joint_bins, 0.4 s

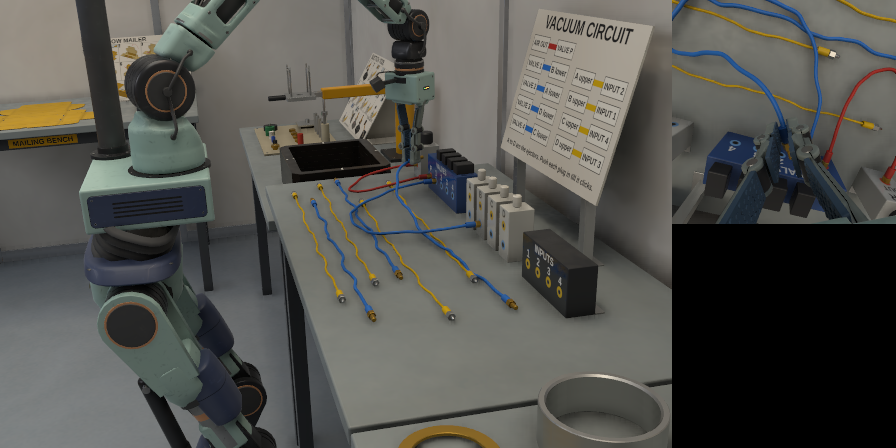R joints -14 42 11 88 -10 51 -3, 547 208 121, 0 0 -100, -52 85 0, 10. Torso joints 391. Base. Camera 92 -1393 564, 16 93 -34, 98 -19 -5

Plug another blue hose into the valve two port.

108 154 103 112 147 116 217 0 128 128 128 128
